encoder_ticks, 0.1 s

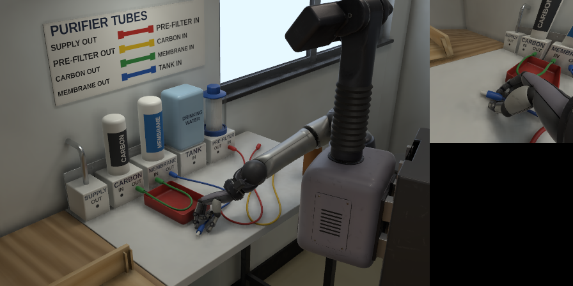R joints 77 73 76 129 -142 -25 93, 423 -66 11, -4 64 -76, 100 6 0, 11, tips 13 22 104, 13 55 106, 5 37 62, -9 34 56. Torso joints 744. Base. Camera -151 869 767, 45 -79 -42, -87 -49 -1
2921,2880,2917,3521,437,1769,3109,11,13,22,104,13,55,106,5,37,62,-9,34,56,744,0,0,2048

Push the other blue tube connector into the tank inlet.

2919,2879,2917,3519,433,1768,3111,5,12,26,104,13,49,106,5,37,62,-9,34,56,744,0,0,2048
